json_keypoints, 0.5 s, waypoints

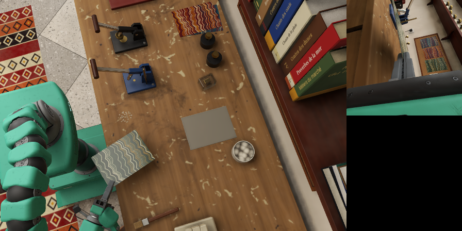R 241 -279 78, 59 80 -2, 2 2 100, 1. Camera 450 -434 1300, 8 28 -96, 96 -27 0
{"arm": {"points": [170.1, -375.5, 80.7, 241.1, -279.0, 67.4, 241.5, -278.7, 88.5]}}

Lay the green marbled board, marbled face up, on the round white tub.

{"arm": {"points": [338.7, -371.1, 109.9, 432.7, -298.4, 90.4, 434.2, -297.8, 110.7]}}
